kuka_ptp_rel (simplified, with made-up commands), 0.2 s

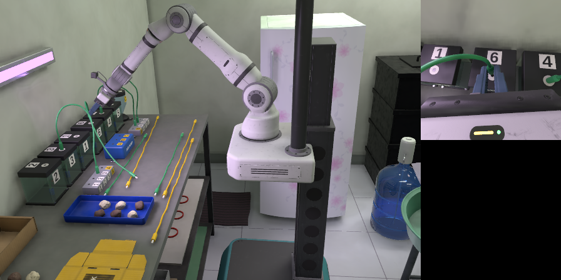R joints 11 42 91 77 17 -94, 795 -85 980, 70 15 -70, 21 -98 0, 11. Torso joints 518. Base. Camera 7 1367 1518, 17 -90 -41, -99 -16 -5

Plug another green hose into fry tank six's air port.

PTP_REL {A1 0.00, A2 0.21, A3 -0.25, A4 -0.12, A5 0.01, A6 0.13}
GRIP(0.4)
